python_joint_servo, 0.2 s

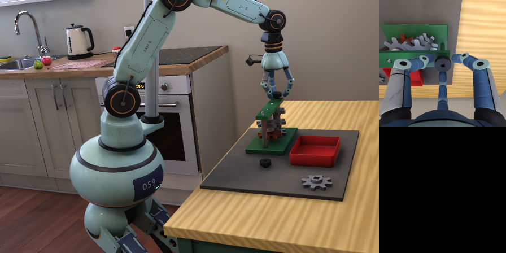R joints -51 22 89 -9 61 -18, 325 398 168, 0 1 -100, 29 96 0, 42, tips 0 -29 146, 25 15 146, -25 15 147. Torso joints 161. Base. Camera 1054 -973 587, -61 73 -31, 79 60 -12
arm.servo_j([-0.887, 0.389, 1.562, -0.165, 1.071, -0.316])
arm.gripper.move(0.042)
arm.move_thumb(0.000, -0.029, 0.146)
arm.move_index(0.025, 0.015, 0.146)
arm.move_middle(-0.025, 0.015, 0.147)
torso.move(0.161)
base.move(0.000, 0.000, 0.000)

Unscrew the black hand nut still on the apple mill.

arm.servo_j([-0.888, 0.388, 1.564, -0.167, 1.067, 0.200])
arm.move_middle(-0.025, 0.014, 0.147)
